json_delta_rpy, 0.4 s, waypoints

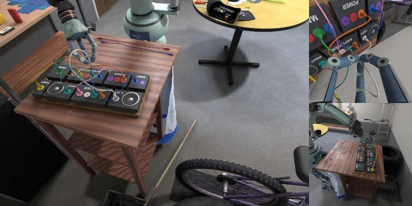R 657 32 1043, 41 48 -77, 55 55 63, 8, tips 0 -12 144, 9 3 145, -13 7 145. Base. Camera 1146 456 1478, -60 -21 -77, -27 96 -5

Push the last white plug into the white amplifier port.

{"arm": {"position": {"x": 61.9, "y": -11.5, "z": -26.3}, "rotation": {"roll": 0.1, "pitch": -0.3, "yaw": -0.1}, "grip": 0.00, "thumb": {"thumb_x": 0.0, "thumb_y": 0.4, "thumb_z": -0.5}, "index": {"index_x": -9.5, "index_y": 0.5, "index_z": -4.0}, "middle": {"middle_x": 9.7, "middle_y": -3.2, "middle_z": -4.1}}, "base": {"forward": -0.1, "left": 0.0, "turn_left": 0.0}}
